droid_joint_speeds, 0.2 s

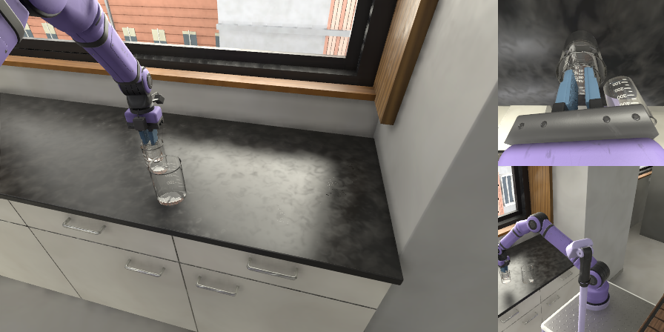R joints -8 57 7 79 -8 45 6, 946 79 114, 0 0 -100, 20 -98 0, 14. Camera 298 -413 578, 77 20 -61, 25 -97 0

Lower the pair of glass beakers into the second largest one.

[-0.01, 0.17, -0.02, -0.03, -0.01, -0.14, 0.01, 0.78]
